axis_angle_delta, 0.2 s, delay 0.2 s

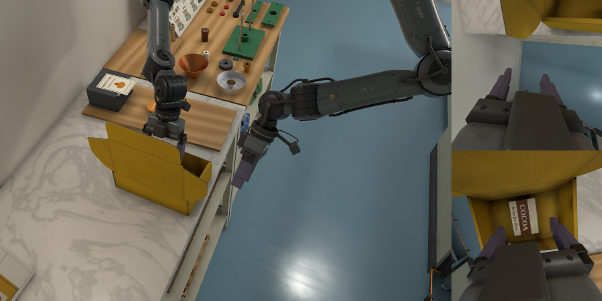R 465 -55 111, 36 9 -93, 23 -97 0, 94. L 450 204 190, 58 -2 -81, -80 -17 -57, 62. Base. Camera 1053 523 1078, -56 -35 -75, -57 82 5

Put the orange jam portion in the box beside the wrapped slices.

right position: -5.8 -6.2 1.2; rotation: -0.14 0.16 0.98 10.8
left position: -0.1 0.0 0.0
base: 0.0 0.0 0.0
